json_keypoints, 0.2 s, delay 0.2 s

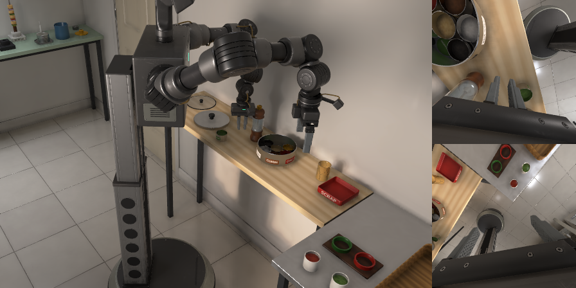R 516 -396 478, 0 0 -100, 0 -100 0, 110. L 382 273 118, 1 0 -100, -100 -7 -1, 18. Base. Camera 217 -1538 1185, 2 84 -54, 100 0 4
{"right": {"points": [515.7, -395.9, 597.6, 515.8, -331.0, 477.6, 515.6, -461.0, 477.6]}, "left": {"points": [381.8, 273.1, 237.5, 363.3, 272.0, 117.4, 401.7, 274.5, 117.6]}, "base": [0.0, 0.0, 0.000]}

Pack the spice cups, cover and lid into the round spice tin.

{"right": {"points": [515.9, -396.5, 596.9, 515.9, -331.5, 476.9, 515.8, -461.5, 477.0]}, "left": {"points": [313.0, 324.4, 201.1, 293.9, 323.5, 81.1, 332.2, 326.1, 81.1]}, "base": [0.1, 0.0, 0.000]}
